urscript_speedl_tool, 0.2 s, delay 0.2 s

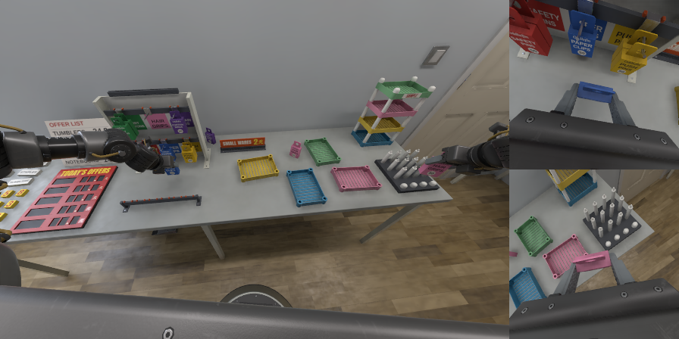R 634 424 394, 18 82 55, 95 1 -32, 53. L -386 567 516, -6 81 58, 99 0 10, 53. Base. Camera 694, 0 76 66, 100 0 0

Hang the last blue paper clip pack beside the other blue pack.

speedl(in_tool([0.000, 0.000, 0.000, 0.00, 0.00, 0.00]), a=5) # right
rq_move(136) # right
speedl(in_tool([0.059, -0.028, 0.042, 0.00, 0.00, 0.00]), a=5) # left
rq_move(136) # left
set_base([0.000, 0.000, 0.00])
